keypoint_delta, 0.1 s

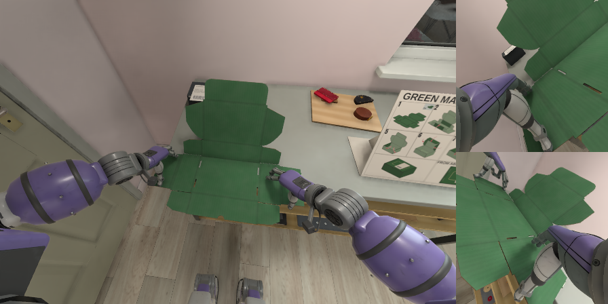R 178 565 230, -8 98 16, -49 -18 85, 96, tips 16 -13 123, 24 106 124, 6 106 125, -10 40 66. L -228 568 322, 2 100 6, -29 6 -96, 96, tips 20 19 118, 24 -106 124, 4 -105 125, -10 -40 66. Base. Head 5 55. Camera 1381, 0 82 57, 100 0 0

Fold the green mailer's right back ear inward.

R505499514503501502496501498t498500501m500500500r500500500 L499511500500495495497505487t496497502i500500500m501510503r500500500 E499500
